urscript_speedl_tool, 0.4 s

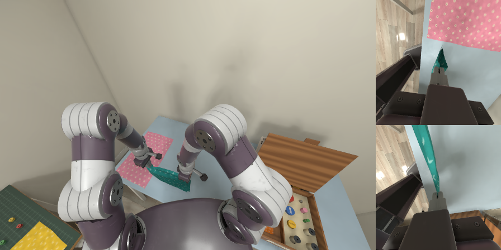R -3 676 252, 1 100 -1, 37 0 93, 2. L -225 676 328, 0 100 2, 37 -2 93, 2. Base. Camera 936, 0 72 69, 100 0 0

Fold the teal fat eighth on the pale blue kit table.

speedl(in_tool([0.001, -0.020, -0.021, 0.00, 0.00, 0.00]), a=5) # right
rq_move(250) # right
speedl(in_tool([0.001, -0.021, -0.021, 0.00, 0.00, 0.00]), a=5) # left
rq_move(255) # left
set_base([0.000, 0.000, 0.000])
